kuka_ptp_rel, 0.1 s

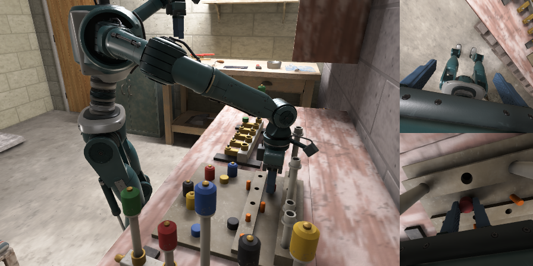R joints 80 71 -107 68 -83 64 -150, 434 -556 35, 0 0 -100, -56 -83 0, 25. L joints 121 28 -82 115 -55 98 -88, 301 59 389, 0 0 -100, 0 -100 0, 110. Torso joints 481. Base. Camera 96 -1094 458, 23 89 -40, 97 -25 0

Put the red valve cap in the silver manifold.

R: PTP_REL {A1 2.09, A2 1.61, A3 0.75, A4 3.49, A5 -1.51, A6 2.44, A7 4.18}
R: GRIP(0.0)
L: PTP_REL {A1 -0.02, A2 -0.03, A3 -0.02, A4 -0.06, A5 -0.03, A6 0.01, A7 -0.03}
